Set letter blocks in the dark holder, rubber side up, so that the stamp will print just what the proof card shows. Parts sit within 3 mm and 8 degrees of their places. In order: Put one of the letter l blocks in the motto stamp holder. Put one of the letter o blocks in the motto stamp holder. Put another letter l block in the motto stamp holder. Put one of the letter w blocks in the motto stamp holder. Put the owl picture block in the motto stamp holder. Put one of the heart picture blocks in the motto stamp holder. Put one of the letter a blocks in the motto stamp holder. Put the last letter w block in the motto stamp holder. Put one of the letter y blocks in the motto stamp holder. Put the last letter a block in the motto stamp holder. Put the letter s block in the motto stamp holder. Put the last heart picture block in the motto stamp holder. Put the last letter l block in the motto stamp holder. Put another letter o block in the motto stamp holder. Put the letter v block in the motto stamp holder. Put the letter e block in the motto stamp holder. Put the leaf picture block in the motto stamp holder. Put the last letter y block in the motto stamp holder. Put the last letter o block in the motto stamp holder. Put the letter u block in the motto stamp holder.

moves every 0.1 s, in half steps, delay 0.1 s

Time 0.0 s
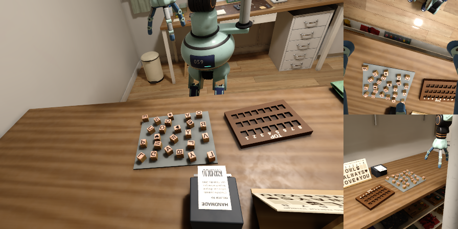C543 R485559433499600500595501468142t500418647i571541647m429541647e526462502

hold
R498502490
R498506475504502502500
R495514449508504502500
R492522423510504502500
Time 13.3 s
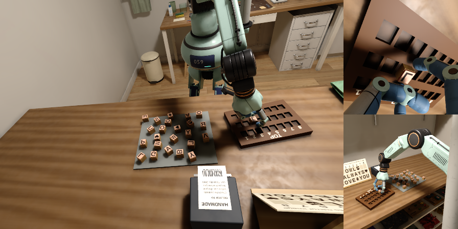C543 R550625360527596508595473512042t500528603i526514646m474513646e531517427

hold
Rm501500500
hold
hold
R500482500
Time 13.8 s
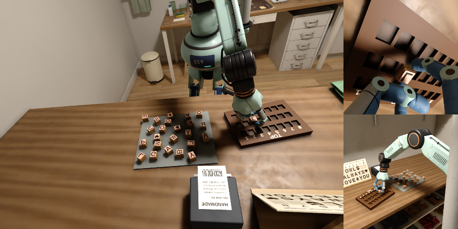C543 R550625360527596508595473512039t500528603i523513646m477513646e531517427

R493464501502506501500
R457460507507532508500
R419464513514558513500
R395472517515572516500
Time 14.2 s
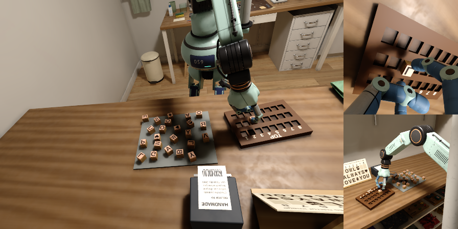C543 R541617361523597507597477488039t500528602i523513646m477513646e527510431

R388482518514578517500
R386488518512580517500
R386490518510580516500
R386492518510580516500
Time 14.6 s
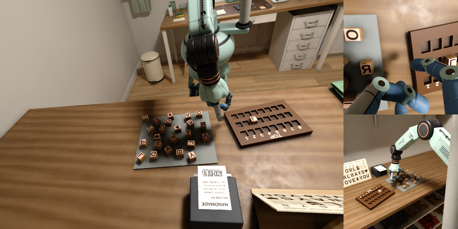C543 R516614365515599504574491433038t500528603i523513646m477513646e517505435

R386492518508580517500
R386496518506578516500
R386498518502578514500
R389502517500578513500
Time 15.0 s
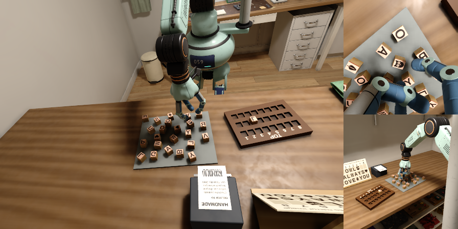C543 R490613369506600502522500403039t500528602i523513646m477513646e508503438

R400506515501570512500
R431514510500552509500
R460518506499534506500
R483512503500516504500
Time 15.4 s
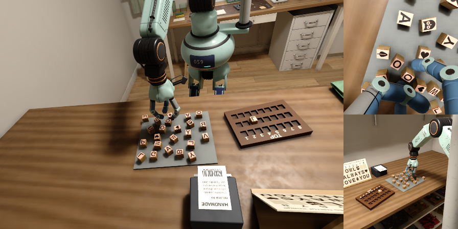C543 R474615372501600500484500401038t500528603i523513646m477513646e502504439

hold
R500500500500500500500
hold
hold
R502514510
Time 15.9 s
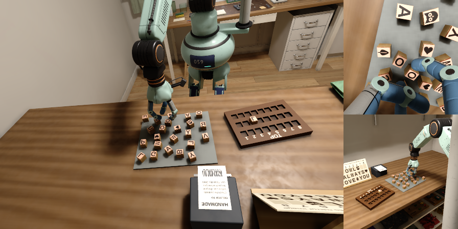C543 R473616372500600500479500402039t500528603i523513646m477513646e501505439

R504530520
R501534518
R499530511
R501526503
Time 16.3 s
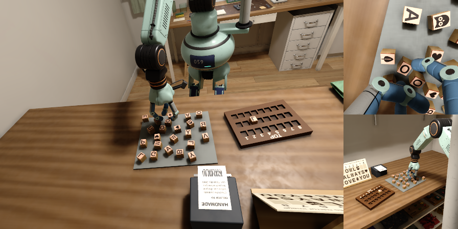C543 R473621375500600500480500402039t500528602i523513646m477513646e501506439

R502522501
R500512500
R500504500
hold
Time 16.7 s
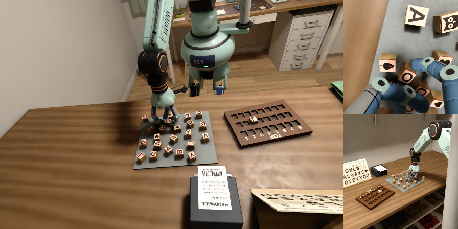C543 R473625375500600500480500402038t500528603i523513646m477513646e500508438

hold
Ri493496500m506497500
hold
hold
Rm503498500
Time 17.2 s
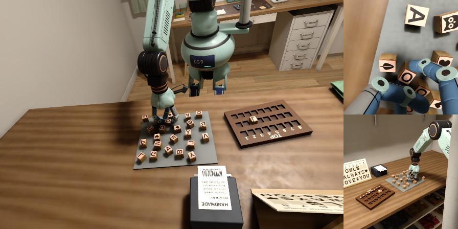C543 R473625375500600500480500402032t500528602i519510647m481511647e500508438

Ri495499500m505497500
Ri493499500m507497499
Ri492499499m509497498
Ri491499498m510497496
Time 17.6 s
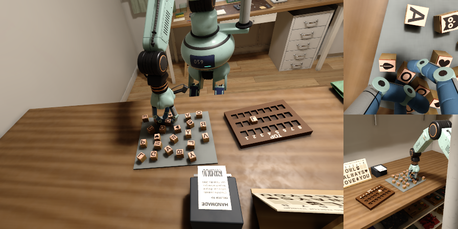C543 R473625375500600500480500402030t500528602i518509648m482509648e500508438

Ri490499496m511498495
Ri489499495m512499494
hold
hold
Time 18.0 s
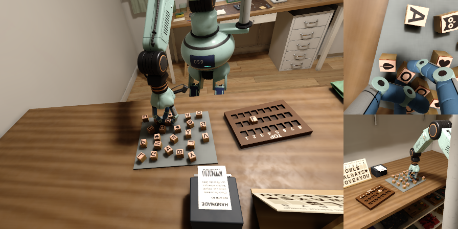C543 R473625375500600500480500402029t500528603i518509647m483509647e500508438

R500484500
R504464500500496500500
R528450491500478500500
R556446480500456500500
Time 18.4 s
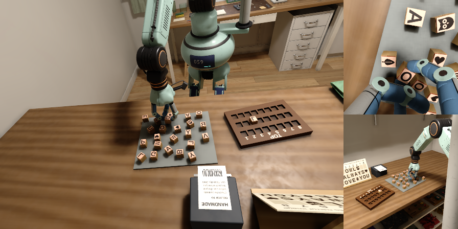C543 R474620375500600500483500401029t500528602i518509647m483509646e501506439

R582458472500438500500
R599476467500430500500
R607486464501428498500
R607490464503428499500
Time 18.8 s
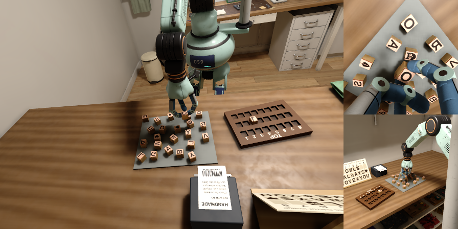C543 R494612368500600500530500405029t500528603i518509647m483509646e510501439

R606494466500428500500
R607496464501426498500
R607496464501428498500
R607498464501428498500
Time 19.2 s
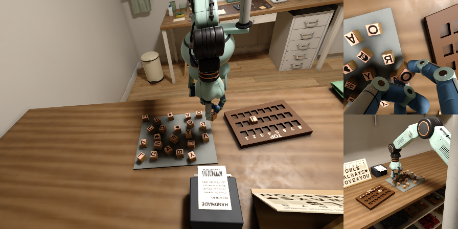C543 R520611359499600502581501441029t500528602i518509647m483509646e524505434

R607500464501426498500
R606504466501428498500
R601510468499432497500
R593518470499436497500
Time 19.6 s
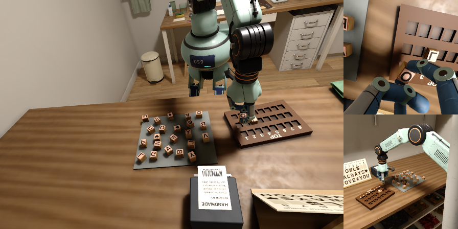C543 R543611352499600502600501492029t500528602i518509647m483509646e536513429

R560524479501454498500
R529526489501474498500
R508516497
R501504498498498499500
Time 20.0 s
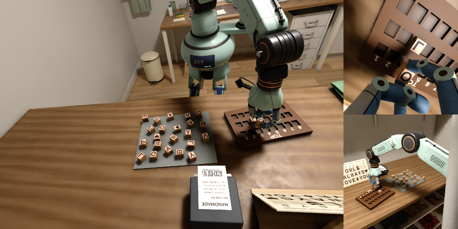C543 R552616349499600503599500515029t500528602i518509647m483509646e541520426

R500500500
hold
R500502500
R498510499501500498500
R498518499502498496500
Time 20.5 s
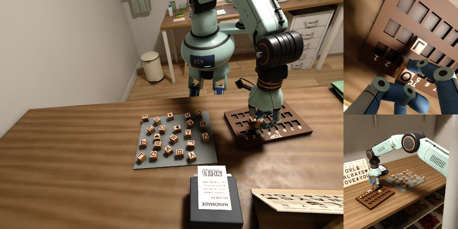C543 R552617349500600502599500516029t500528602i518509647m483509646e540521426

R498520499
R498518499
R500516500
R500516500
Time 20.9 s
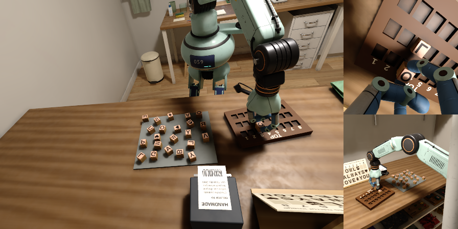C543 R552621348501600503599499516029t500528603i518509647m483509646e540523425

R499514502502500501500
R497510501
hold
hold
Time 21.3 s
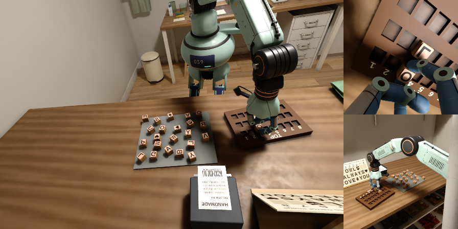C543 R552623349501600504599499516029t500528602i518509647m483509646e540525425

R500500500
hold
Ri504502500m491505500
Ri507504500m491505499
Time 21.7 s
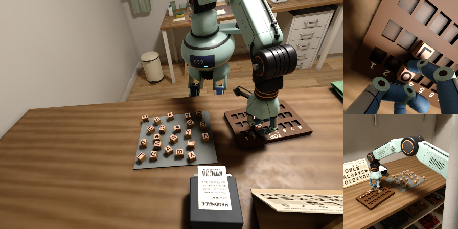C543 R552623348501600504599499516030t500528603i518509647m483509646e540525425

Ri510506500m492505498
Ri507504500m493504499
Ri506503501m498501501
Ri505502503m500500502
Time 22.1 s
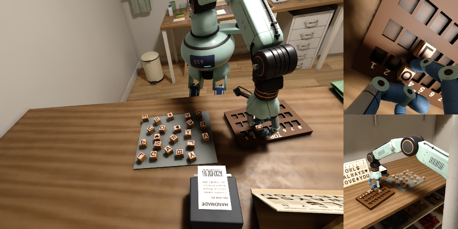C543 R552623348501600504599499516041t500528602i522513646m473514645e540525425

Ri503499503m502499501
Ri500497503
Ri500496503
Ri500496502
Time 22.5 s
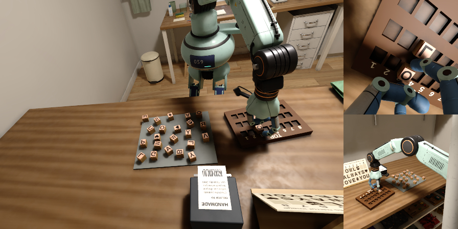C543 R552623348501600504599499516039t500528602i521512648m474514646e540525425

Ri501496500
Ri502499498
Ri507504498
Ri507507498
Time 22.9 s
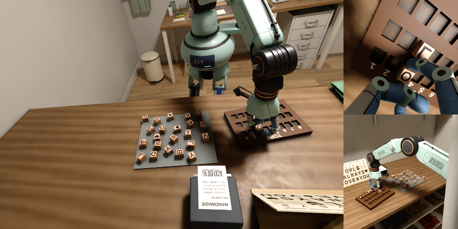C543 R552623349501600504599499516037t500528603i520508648m474514646e540525425

Ri506508498
Ri506509499
Ri505507502
Ri503502504
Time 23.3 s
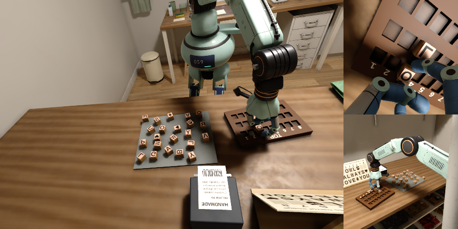C543 R552623348501600504599499516041t500528602i522516644m474514646e540525425

Ri497493502
Ri497487502
R500492500500502500500i498484501
R498474499499504502500i499486501
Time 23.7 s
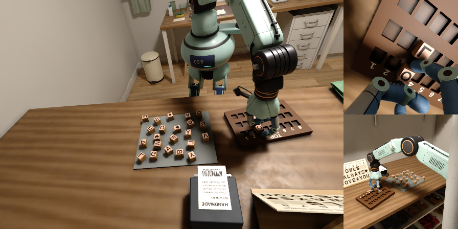C543 R552623349501600504599499516037t500528603i520509647m474514646e540525425

R471466495497522503500i500498500
R431470492494550504500i501508499m501500500
R402476488493568506500i501511499
R392482485491576505500i502509499
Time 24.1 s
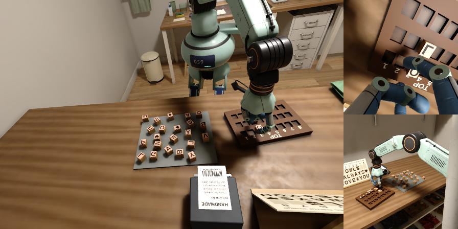C543 R545617348499600501600501497036t500528602i520503648m475514646e537520426

R390490484489578504500
R388492485489578504500
R390494486489576504500
R390494486488576501500
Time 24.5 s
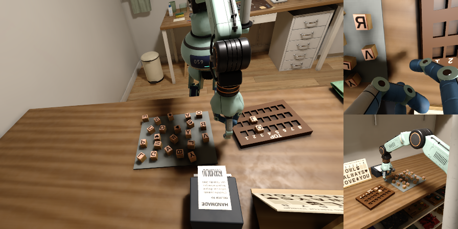C543 R520614344496600495582501442038t500528603i521512647m475514646e526517427

R390496486487576500500
R389496484485576500500
R388498485484576497500
R390498486484576497500
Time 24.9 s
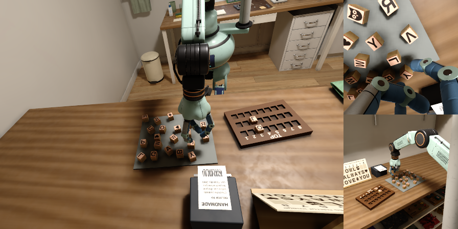C543 R492613341491599488529491405038t500528602i521512647m475514646e512520428

R388498485484578497500
R390500484483576494500
R394504486481572493500
R398508486481568493500
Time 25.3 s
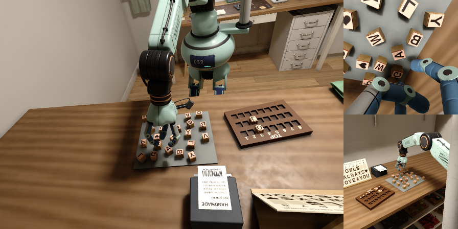C543 R470613338487598483478481404038t500528602i521512647m475514646e504526428

R417512488485556493500
R448516493489538495500
R476512495494520499500
R492506498497508501500
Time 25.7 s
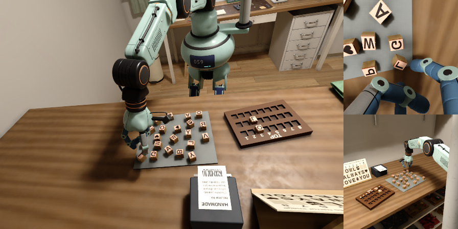C543 R452615336484596478439473426038t500528603i521512647m475514646e495537428

hold
hold
R502512501500500500500
R503526503
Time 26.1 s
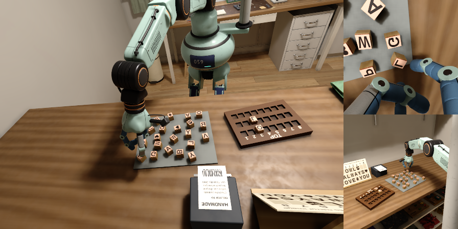C543 R451616336483596478437472427038t500528602i521512647m475514646e495538428

R501532503
R499532502
R499530502
R502524501
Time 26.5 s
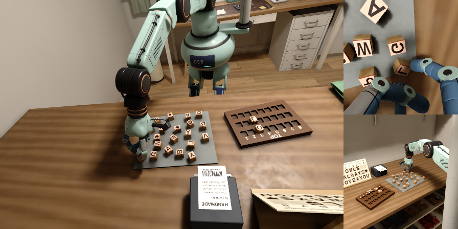C543 R452623336483596478437472427038t500528603i521512647m475514646e495541427

R500512500
R500504500
hold
hold
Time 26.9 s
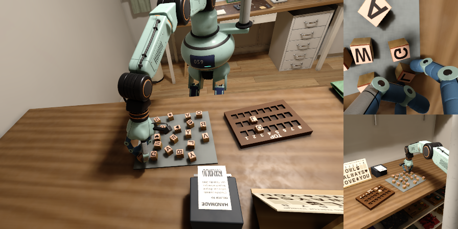C543 R452625336483596478437472427038t500528602i521512647m475514646e495542427

Ri493496500m509495501
Rm510495501
Rm509496500
hold
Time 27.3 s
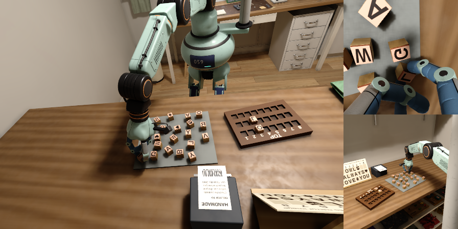C543 R452625336483596478437472427030t500528603i516509647m482510647e495542427

Rm505498498
Ri496499499m506497498
Ri495499498m508497497
Ri493499497m509497497
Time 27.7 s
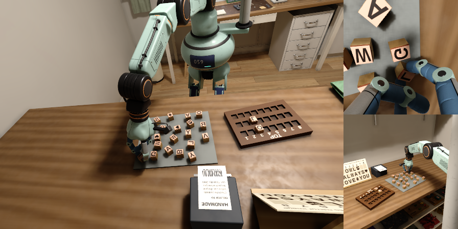C543 R452625336483596478437472427028t500528602i517509647m484508647e495542427

Ri492499496m509498496
Ri491499495m509499496
hold
hold
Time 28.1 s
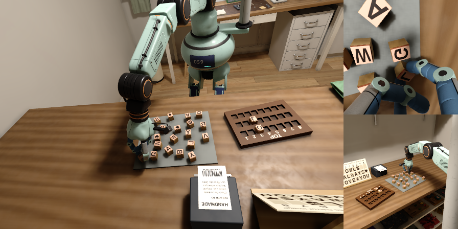C543 R452625336483596478437472427027t500528602i516509646m485507646e495542427

R500482500
R506462501
R533448504500492500500
R566448511503484499500
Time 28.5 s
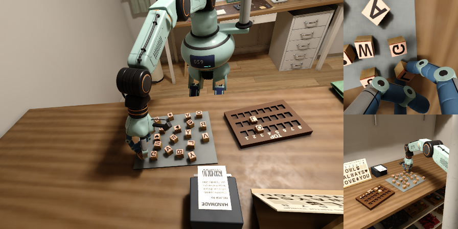C543 R453620337483596478438472427027t500528603i516509646m485508646e496538427

R594458517503478499500
R611476518503474499500
R616486521503474499500
R616490521501474498500
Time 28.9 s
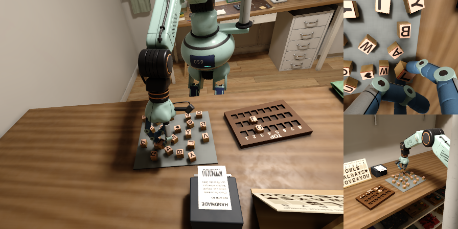C543 R474613340487596477452473417027t500528602i516509646m485508646e504519430

R617492519501474498500
R617494519501474498500
R617496519501474498500
R619496520501474498500
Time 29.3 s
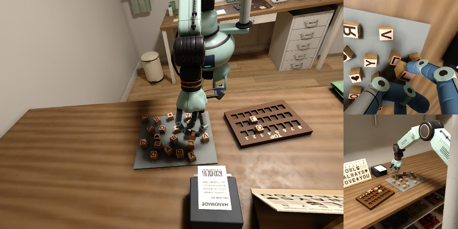C543 R501611344493596475469474409027t500528603i516509646m485508646e516508433

R617498519501474498500
R615498518501474498500
R617500519501474498500
R615500518498474499500
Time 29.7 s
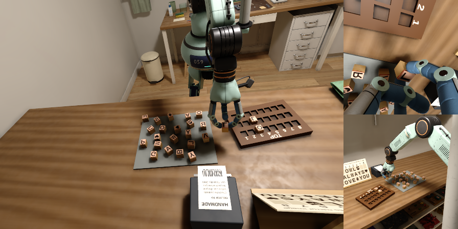C543 R527611348498597474488474404027t500528602i516509646m485508646e526502436

R616502521498474499500
R618506522498474499500
R611512518496474498500
R599520515496476498500
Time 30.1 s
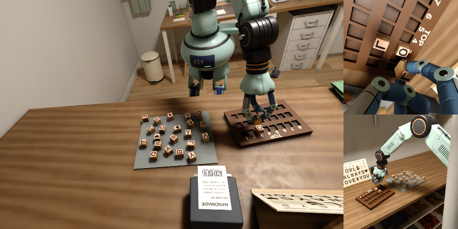C543 R556612352504596472509472405027t500528602i516509646m485508646e540500438

R567524511498484499500
R533526504500492500500
R511516501500496500500
hold
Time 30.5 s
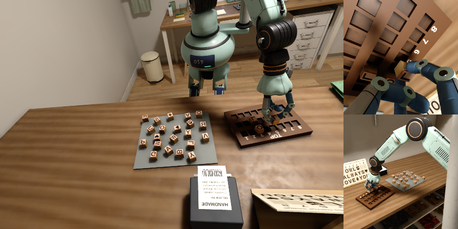C543 R566617354506596472517471406027t500528602i516509646m485508646e544502437

hold
hold
R503510499498502504500
R508520497498504510500
R508522497
